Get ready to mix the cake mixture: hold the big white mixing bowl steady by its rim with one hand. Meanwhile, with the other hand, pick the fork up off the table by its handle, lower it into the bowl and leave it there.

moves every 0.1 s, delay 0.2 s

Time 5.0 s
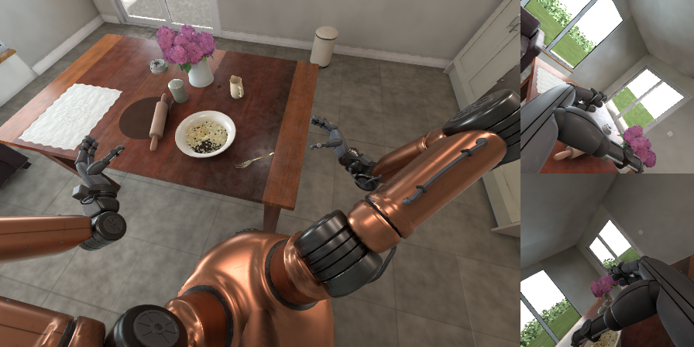C560 R541618354402484512515480597081t513490603i518589604m503590605r489590602e594561307 L401600332531482593595497468081t513510603i518411604m503411605r489410602e394544251

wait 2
Ri501500500r500491501
Rm501500500r500464495
Ri502500500m502500500r502447473
Rr502458456
Rr502482464
Rr501497482
Rr500499494
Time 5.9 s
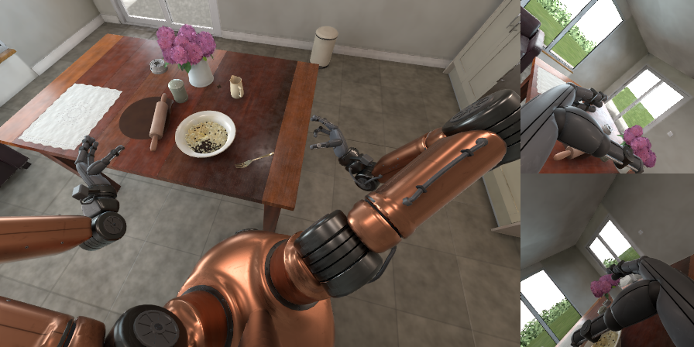C560 R541618354402484512515480597081t513490603i520589604m505590605r491534568e594561307 L401600332531482593595497468081t513510603i518411604m503411605r489410602e394544251

Rt500501500i500499500m500499500r500500495 Lt500499500i500501500m500501500r500501500
R497502502501499499500t500512501i500485501m500488500 L500503502498499498500t500489501i500512501m500512500r500512500
R492506505501499497500t500512501 L501508505496499496500t500488501i500514501r500512500
R486511508502498494500t500514501i500488500m500488500 L503515509493498493500t500486500i500513500m500512500r500511500
R480515512503496492500t500513500i500489500m500488500 L503522513490497490500t500488500i500511500m500512500r500512500
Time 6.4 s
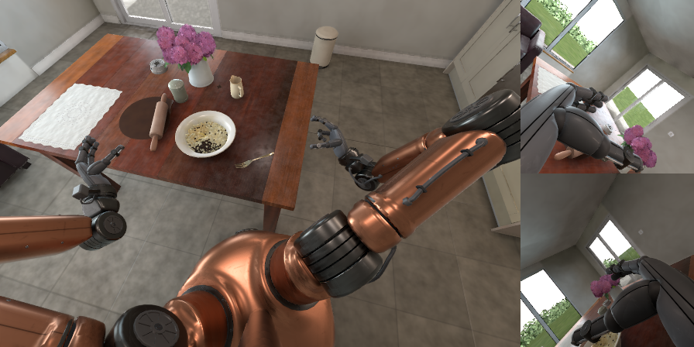C560 R540619355402485511514479597072t513496604i520580606m505583605r491534555e594562308 L401601333530483594595495468073t513504604i518419605m503417605r489417602e394544251

R478518514504495490500t500512500i500488500m500488500 L503525516488496488500t500498500i500501500m500501500r500508500
R477519514504496490500t500512500i500488500m500488500 L503525516487496488500t501485499i500509499m500505499r500507500
R478519513504496490500t500511500m500488500 L504525515487496488500t500495500i500504500m500505500r500504500
R478519513504496490500t500509500i500495500m500495500 L503526515487496488500t501483498i500509499m500507499
R477519513504496490500t500503500i500496500m500495500 L503525516487496488500t499502500i500499500m500503500
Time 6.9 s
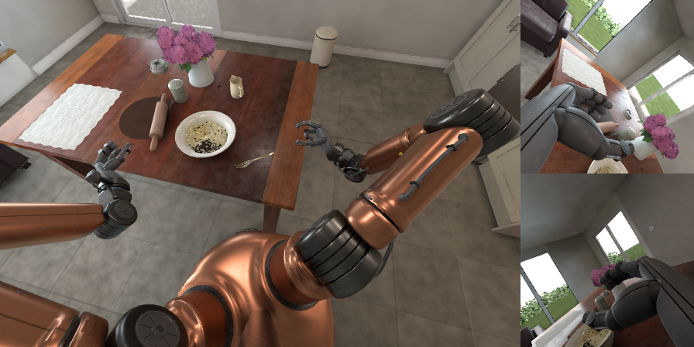C560 R530627361400499504504473596039t513513605i520563605m505566605r491534555e591567314 L402612339523496597593473476050t513491605i518430605m503427605r490430602e395546256

R477520514504496490500i500499500m500499500 L504525516488496488500
R479520514504496490500t501508498i500495499m500494498r500500499 L504525515488496489500
R479520513504496490500t500502500i500499500m500499500r500500501 L503525516487496489500
R479521512504496490500t500508498i500496499m500496499r500500499 L503525516487496488500
R479522512504496490500t499498501i500501501m500501501r500500501 L503525515487496488500
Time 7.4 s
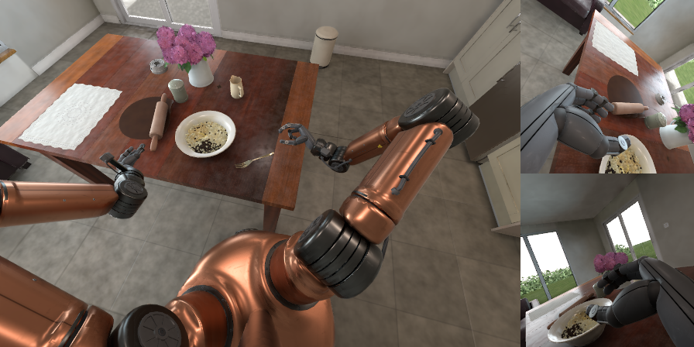C560 R517640369402520496489466593020t513524604i520556605m505556605r491534555e584574325 L404628349517516597585448494041t512487604i518433605m503433605r490433602e398548265

R480522512504496490500i500501500 L504525515487496488500
R481523511504496490500t500496501 L504525516487496488500
R481524510504496490500i500501500 L504525516488496488500
R482524510504496490500 L505525515488496488500
R483524510504496490500 L505525515487496489500
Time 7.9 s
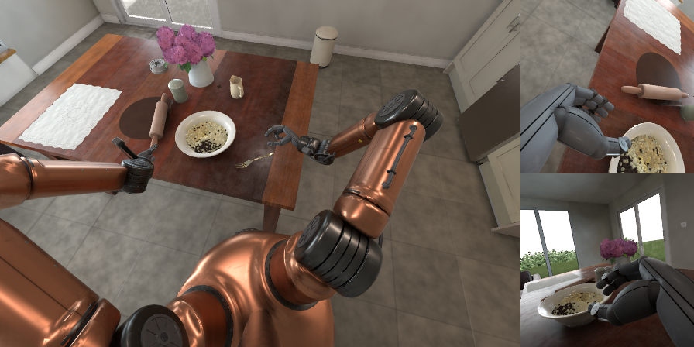C560 R506653375408538490475462589021t512523605i520556605m505557605r491534556e576581332 L406643358516536592571431515042t512487604i518433605m503433605r490433602e403552275

R485525509504496491500 L505524514488496489500
R487524507503496492500 L505522513489496490500e524507525
R490522506503497492500 L504519513490496491500e513513518
R491521505503497492500 L504517512491497491500e496521510
R493521503503497493500 L505519510491497491500e485528504
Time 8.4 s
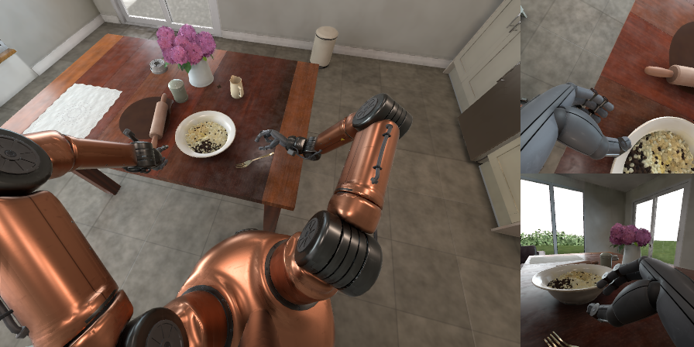C560 R499666379416552486463462584022t513522605i520557605m505557605r491534556e570587337 L409656365518551584556424534042t512487604i518433605m503433605r490433602e412555285

R494520502503497493500 L505518509491497491500
R497519502502498494500 L506516508492498492500
R498514501502498495500 L505511506494499494500
R499508500 L503506503497499497500
R500503500 L501502501
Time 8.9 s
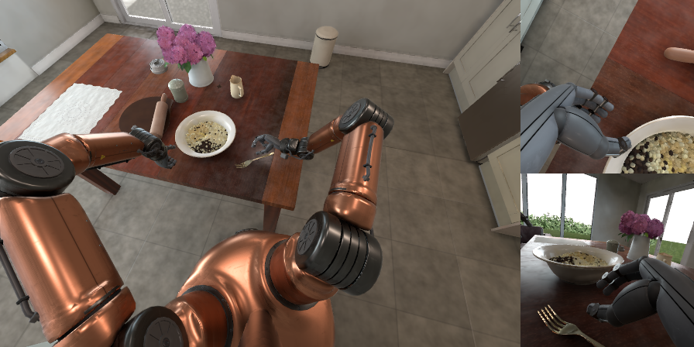C560 R496679381425564485453463580022t513522605i520557605m505557605r491534556e564594340 L412666371523561576540423550042t512487604i518433605m503433605r490433602e407571289

L501500500500500500500
hold
Lt500499500i500501500m500501500r500501500
R500504499 L503504503t500495500i500505500m500504500r500505500
R500511499 L507512509m500504500
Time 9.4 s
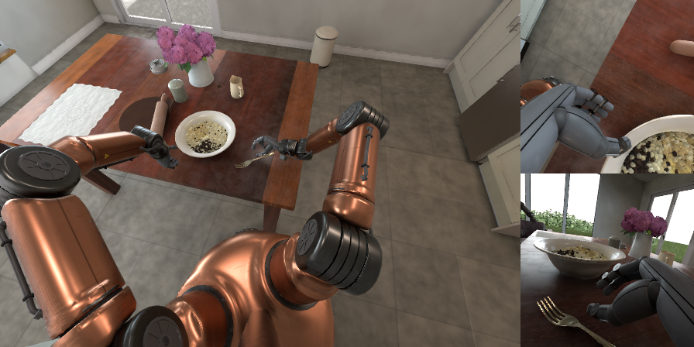C560 R496680381426565485451463579022t513522605i520557605m505557605r491534556e563595340 L412667371523562575539424552041t512487604i518433605m503433605r490433602e406572290

R500518499 L511519516i500505500m500504500r500505500
R499521500 L513523519t500496500i500504500m500504500r500505500
R499519500500499500500 L513521517i500504500m500504500r500505500
R500515499 L510515514t500497500i500504500m500504500r500505500
R500509499 L506508508t500496500i500504500m500504500r500505500
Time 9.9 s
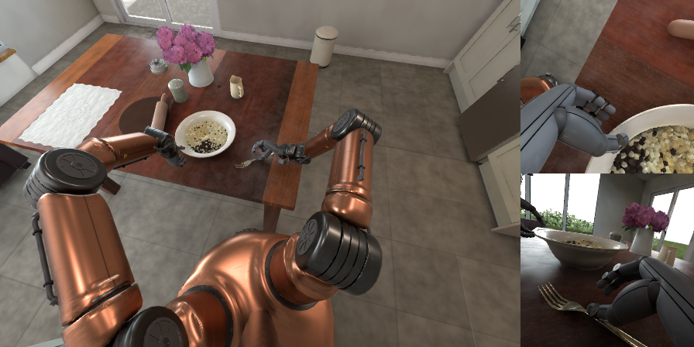C560 R495689381426565484451463579022t513522605i520557605m505557605r491534556e561603340 L418677379524562575539424552028t512481604i518441605m503440605r490441602e412583296

L503503503i500504500m500504500r500505500
R500500500 Lt500496500i500504500m500504500r500505500
Lt500496500i500504500m500504500r500506500
Lt500496500i500504500m500504500r500506500
Lt500501500i500504500m500504500r500506500
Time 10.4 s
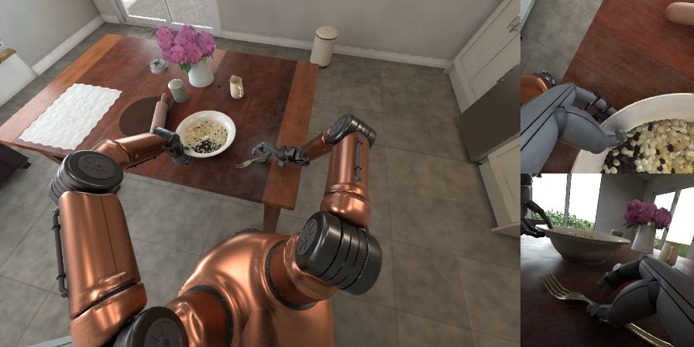C560 R495692381426565484451463579022t513522605i520557605m505557605r491534556e561605340 L420679381524562575539423552017t513476604i518447605m504446605r490449602e414587298

Li500504500m500504500r500506500
Li500504500m500504500r500505500
Li500504500m500504500
Li500505500m500505500
Li500505500m500505500
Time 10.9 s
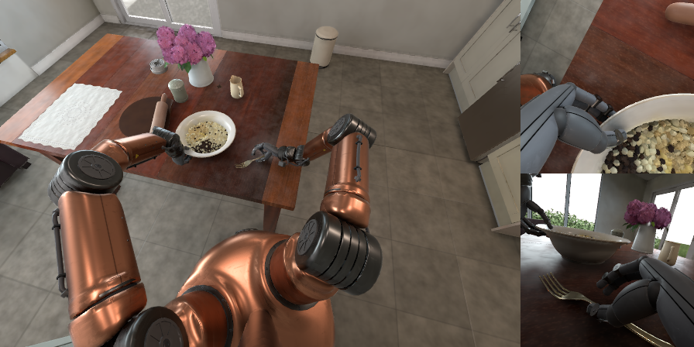C560 R495692381426565484451463579022t513522605i520557605m505557605r491534556e561605340 L420679381523562575539424552012t512477604i518453605m504452605r489457603e414587298

Li500504500m500505500
Lt500494499i500502499m500500499
Lt500497500i500500499m500501500
Li500501500m500499500r500501500
R500502500 Lt500495499i500502500m500501500r500504500
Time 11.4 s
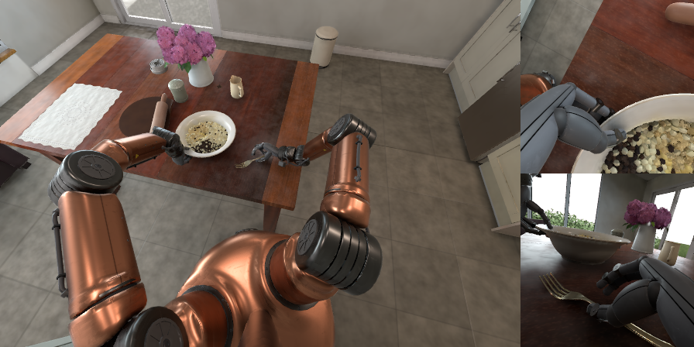C560 R495692381426565484451463579022t513522605i520557605m505557605r491534556e561605340 L420679381524562575539423551006t513475604i518458605m504457605r490458603e414587298

R500505500 Lt501491497i499505498m500502499
R500506500 Lt501488497i499506498m500503499
R500505499 Lt501489497
R500499499 L500500500i500505498m500502499
Rt498498500 L500500500t501490497m500502499r501503498
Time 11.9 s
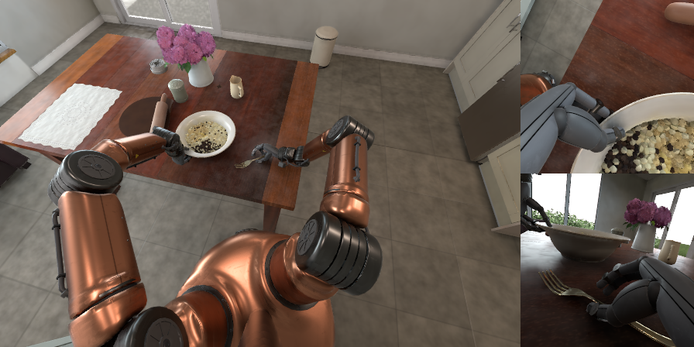C560 R495693381426565484451463579021t514523605i520557605m505557605r491534556e560607340 L420679382523562575539423551001t513473604i517460605m503459604r489461603e414587298

Li500505498
hold
Lt501489497r500501499
hold
Rt500505500i500495500m500495500
R502500499
R503501498t500505500i500494500m500494500
R502503498t500504500i500494500m500494500
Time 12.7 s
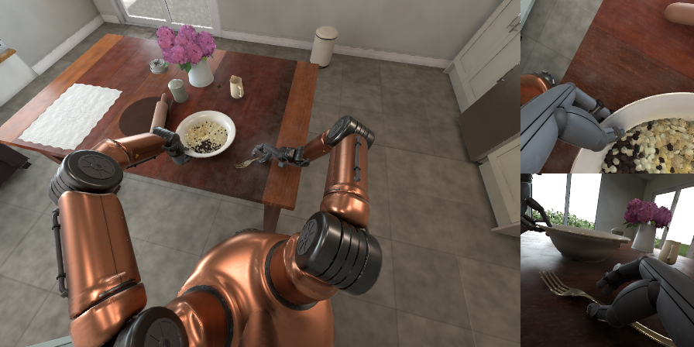C560 R495693381426565484451463579018t513524604i520554606m505554606r491534556e561607340 L420679382523562575539423551001t513473604i518460605m503459604r489461602e414587298

R500503499t500504500i500494500m500494500
R500502500t499504500i500494500m500494500
Rt499504500i500494499m500494499
R500501500t499500500i500498499m500498499
Rt499504498i499498499m500497498r500500498
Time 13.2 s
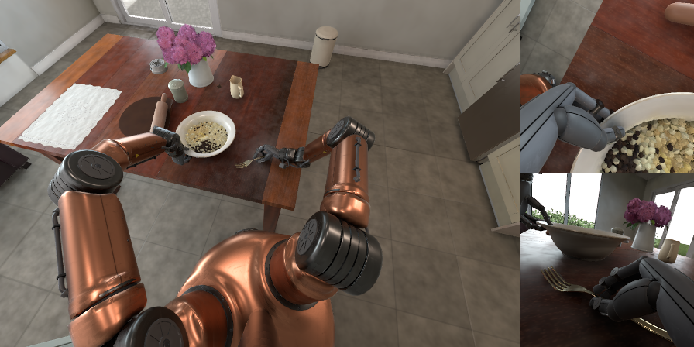C560 R496694381426565484451463579003t514531604i520545606m505546606r491534556e561608340 L420679382523562575539423551001t513473604i518460605m503459604r489461602e414587298

Rt499505497i499499499m500496497
Rt499506498i499497499m500495498r500500497
hold
Rm499495498r500500498
hold
Rr500500498
R500500500
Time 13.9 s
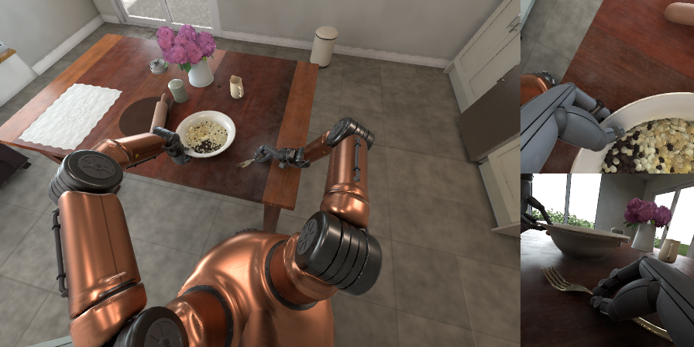C560 R496694381426565484451463579000t514532604i519543605m505546606r491534552e561608340 L420679382523562575539423551001t513473604i518460605m503459604r489461602e414587298

R500497500r500500498 Lt500490497i499506497r500501500
R500493500
R499488500t499503499i500499500m500496498r500501499
R499484500i500501500
R499479501i500501500r500501500
R498475501m500497499r500500501
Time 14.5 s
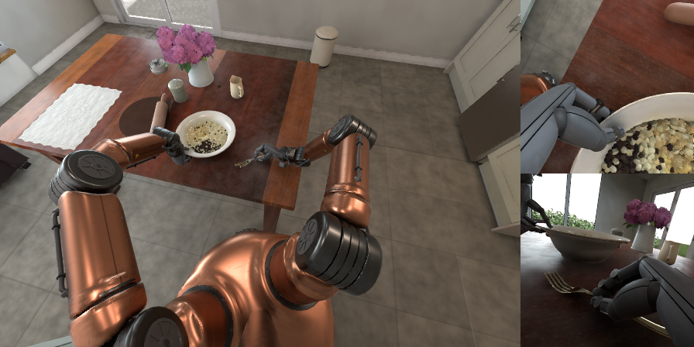C560 R496691380426565484451463579000t514532604i519542605m505546605r491535549e562603340 L420679382523562575539423551001t512473604i517460604m503459604r489461602e414587298

R497471501500501500500
R496468501500502499500
R495464501500502499500
R494461501500502499500
R495467501500502500500
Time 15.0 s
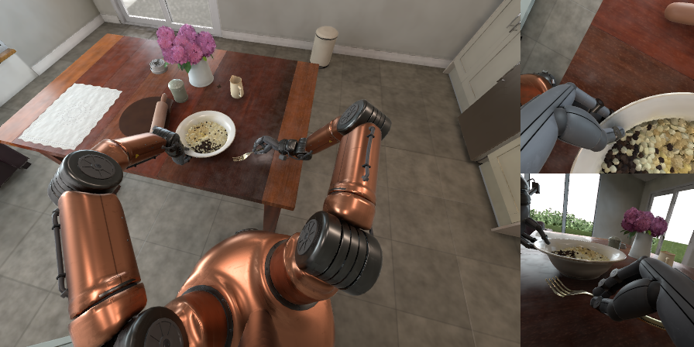C560 R495676381426566486452464580000t514531604i519543604m506546606r491535550e564588340 L420679382523562575539423551001t512473604i517460604m503459604r489461602e414587298

R496476501500502500500
R498488501
hold
hold
hold
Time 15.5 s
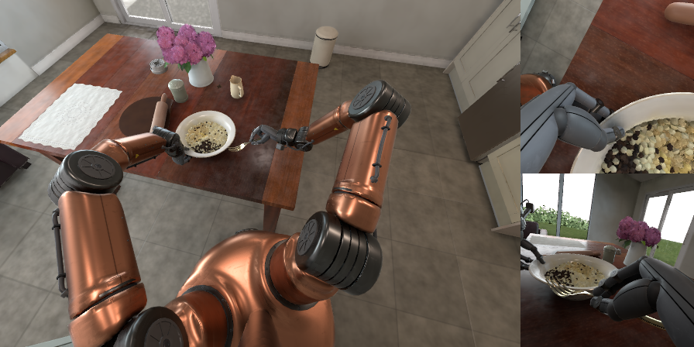C560 R493663382427567488454464581000t514531604i519543604m506546606r491535550e565579338 L420679382524562575539423551001t512473604i517460604m503459604r489461602e414587298

R491497504500501500500
R479494510500502500500
R466492515501503499500
R457493519501503499500
R453496520500503499500
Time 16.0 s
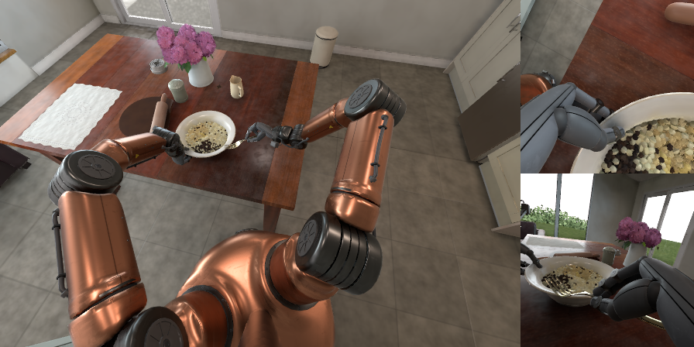C560 R484661386427567490456464582000t514531604i519543604m506546606r491535550e561579340 L420679382523562575539423551001t512473604i517460604m503459604r489461602e414587298

R452498521500504499500
R452501521500504499500
R453503520500504499500
R456507519500504499500t500504499i500499500m499496498 Lm500502499r501502499
R461510517501503499500t500505499
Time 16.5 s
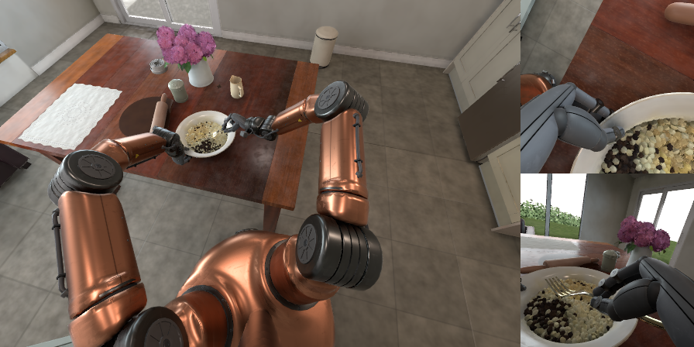C560 R459661398427569495461465585000t514531604i519543604m506546606r491535550e543586345 L420679382523562575539423551001t512473604i517460604m503459604r489461602e414587298

R467515514501502499500r500500499
R473519512500502500500t500506499i500499500m500496498
R482522509500502500500t500506498i500498499m500495498r500501499
R490522506t499505498m500496498
R497521503t499503499i500499500
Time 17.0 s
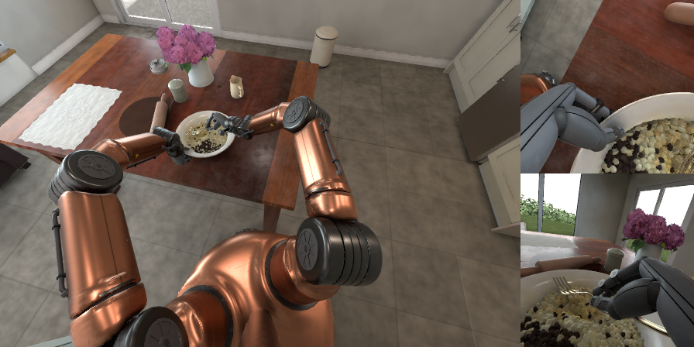C560 R443669405428569497463465586000t515532604i519542605m505545605r491535549e529596346 L420679382523562575539423551001t512473604i517460604m503459604r490461602e414587298

R501518501r500499501
R502513500m500497499
R502509500
R501505500
hold
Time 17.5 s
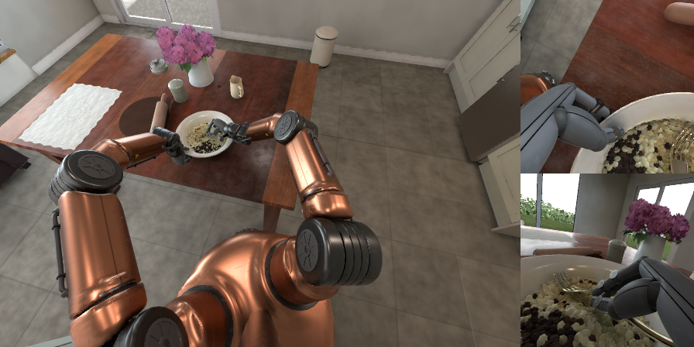C560 R441679406428569498464465586000t515531605i520542605m505545606r492535550e524607345 L420679382523562575539423551000t512473604i517460604m503459604r490461602e414587298

hold
hold
hold
hold
R500499500t499502499m500498499
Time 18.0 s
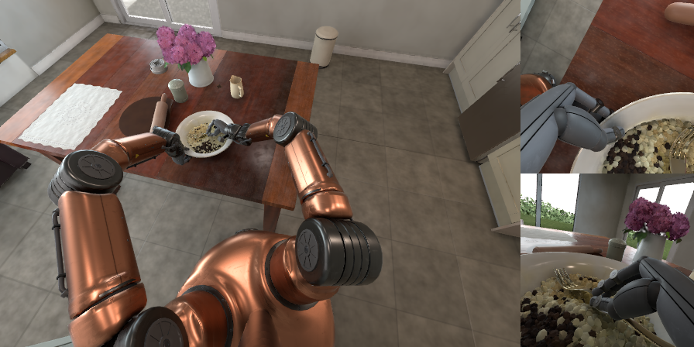C560 R442680406428569498464465586000t515531605i520542605m505545606r491535550e524608345 L420679382523562575539423551000t512473604i517460604m503459604r490461602e414587298

Rt500501500m500499500
R500498500t500498500i500502500m500502500
R501496500t500496500i500505500m500504500
R501493499t500491500i501513501m500511500r500500501
R502489499t499480500i501521501m500521500r500499503
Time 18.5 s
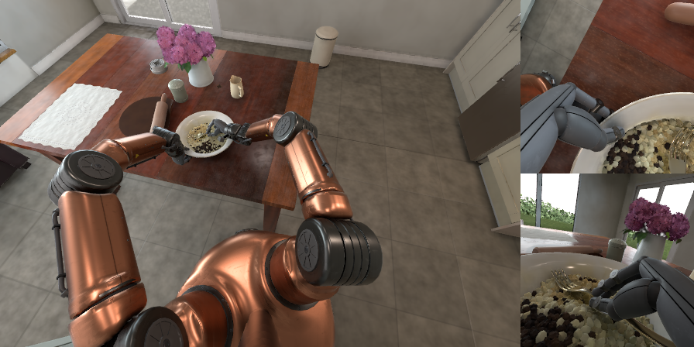C560 R442679406428570498464465586003t514529605i520543605m505547606r492535550e524607345 L420679382523562575539423551000t512473604i517460604m503459604r490461602e414587298

R504483498t499475500i501525501m500526500r500499504
R506478497t499482499i500522499m500519499r500500504
R510473496t499491499i499513499
R514469494
R521465491r500500501
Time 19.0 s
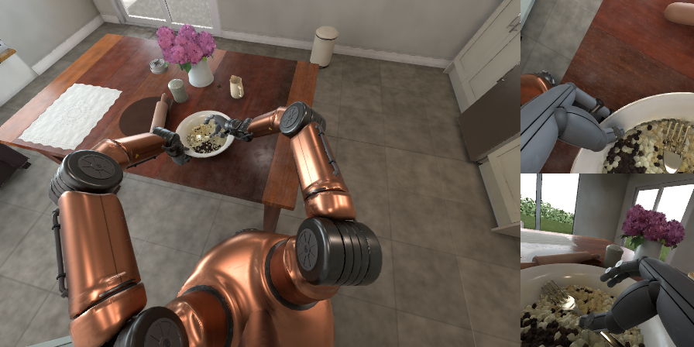C560 R444669405428570498464465586058t513504604i520574605m505575605r492534555e529597346 L420679382524562575539423551000t512473604i517460604m503459604r490461602e414587298

R527464488
R531466487e532462493
R532470487e531467491
R528477488e525474491
R520485491500499500500
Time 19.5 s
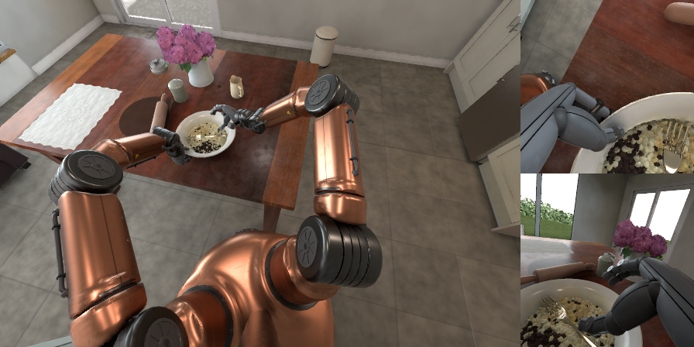C560 R459651399428570499464465587060t513503604i520575605m505576605r492534556e544577344 L420679382524562575539423551000t512473604i517460604m503459604r490461602e414587298

R510493495
R503498498
R500499500 Lm501503499r500501500
hold
hold
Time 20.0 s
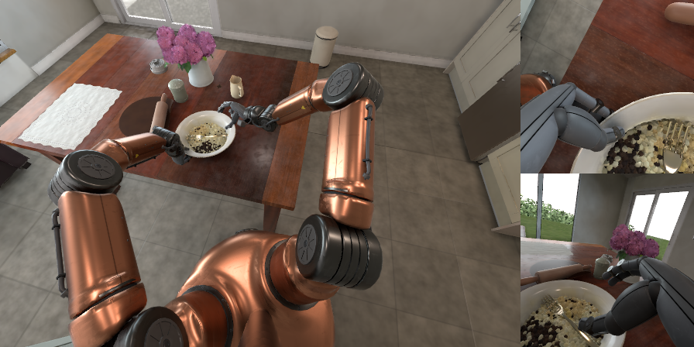C560 R465647397428570498464465586060t513503604i520575605m505576605r492534556e549572342 L420679382524562575539423551000t512473604i517460604m503459604r490461603e414586298

hold
hold
Lt500494499i500503499m500501500
L499499499t500499500i500501500m500501500r500501500
Lt500502500i500498500m500498500r500498500
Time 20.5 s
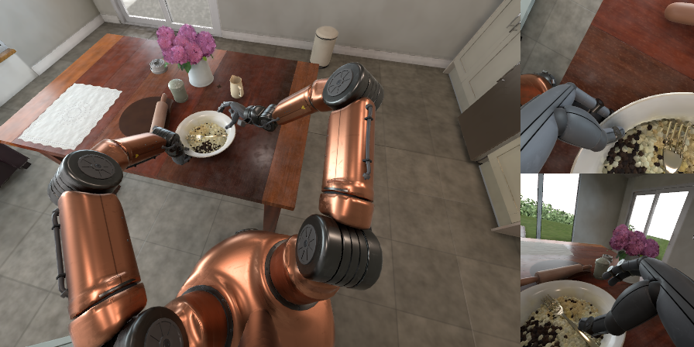C560 R465647397428570498464465586060t513503604i520575605m505576605r492534556e549572342 L420679382524562575539423551000t512473604i517460604m504459604r489461603e414587298

L499498498t500504500i500494501m500496500r500496500
L497495496t500508499i500486499m500486500r500489500
L495492493t500520500i501470499m500475501r500472501
L493490490t500523500i500469499m500474501r499468500
L492487487t500514500r501476499
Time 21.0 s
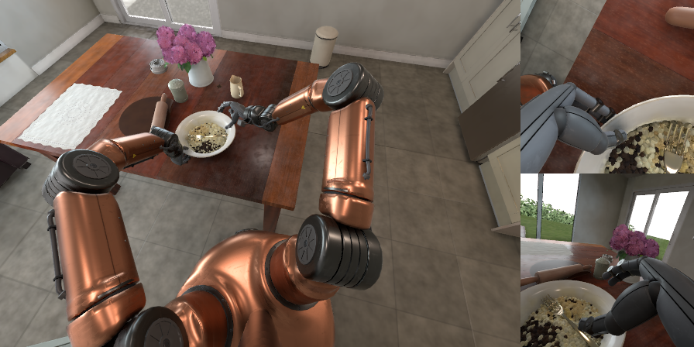C560 R465647397428570498464465586060t513503604i520575605m505576605r492534556e549572342 L418677380523562575539424552025t512483604i518447605m504445605r489448604e412584297

L490483482m500489499r501488498
L487480478
L486476474
L485474471
L485474469
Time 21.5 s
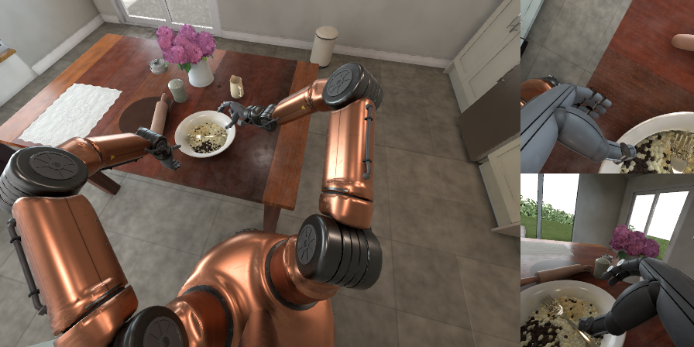C560 R465647397428570498464465586060t513503604i520575605m505576605r492534556e549572342 L412667370523562575539423551060t512497604i518425605m504425605r490424602e406571289

L485475469
L489479474
L493485482
L497492491
L499497497
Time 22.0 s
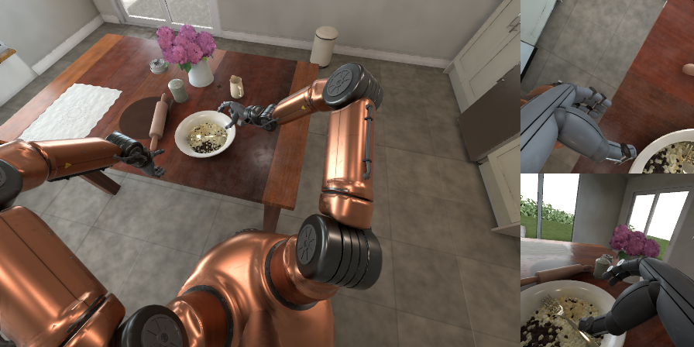C560 R465647397428570498464465586060t513503604i520575605m505576605r492534556e549572342 L406656356523562575539423551060t512497604i518425605m504425605r490424602e401559278

hold
hold
hold
hold
hold
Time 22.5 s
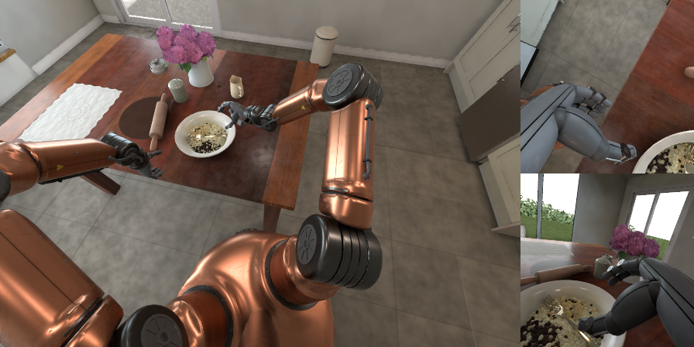C560 R465647397428570498464465586060t513503604i520575605m505576605r492534556e549572342 L405655354524562575539424551060t512497604i518425605m504425605r490424602e400557276

hold
hold
hold
hold
hold
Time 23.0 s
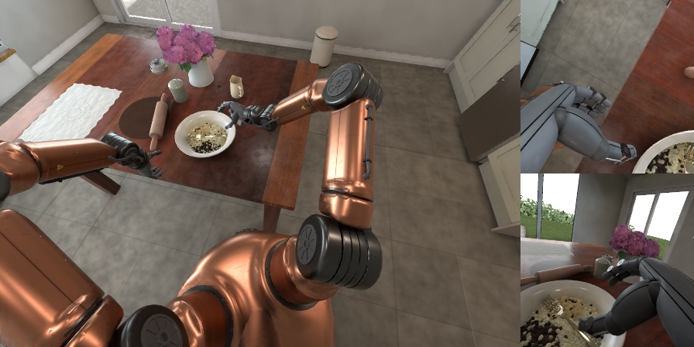C560 R465647397428570498464465586060t513503604i520575605m505576605r492534556e549572342 L405655355524562575539424551060t512497604i518425605m504425605r490424602e400557276

done
